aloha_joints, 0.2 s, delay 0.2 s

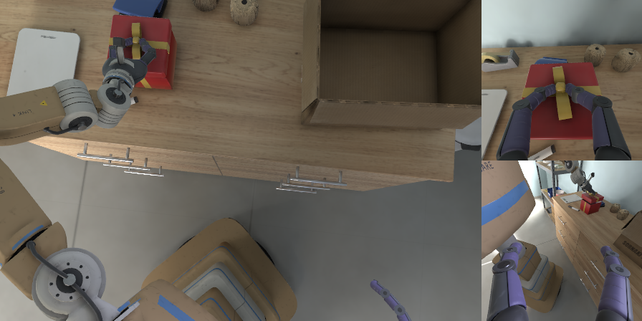R joints 81 45 -69 106 -55 41 152, 321 -67 1150, -31 83 -46, 94 33 -4, 126, tips 0 -74 146, 0 74 147. L joints 64 99 -100 115 -13 -52 -146, 338 671 978, 54 60 -59, 73 -68 -1, 10, tips 0 12 145, 0 -15 146. Torso joints 567. Camera 285 210 1877, 8 10 -99, 78 -62 0
[1.113, 1.736, -1.737, 2.000, -0.219, -0.910, -2.544, 0.08, 0.000, 0.012, 0.145, 0.000, -0.015, 0.146, 1.418, 0.777, -1.212, 1.858, -0.964, 0.710, 2.656, 1.00, 0.000, -0.074, 0.146, 0.000, 0.074, 0.147, 0.567]

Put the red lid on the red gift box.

[1.104, 1.718, -1.745, 1.996, -0.205, -0.938, -2.543, 0.00, 0.000, 0.000, 0.140, 0.000, 0.003, 0.138, 1.418, 0.777, -1.212, 1.857, -0.964, 0.710, 2.656, 1.00, 0.000, -0.074, 0.146, 0.000, 0.074, 0.147, 0.567]
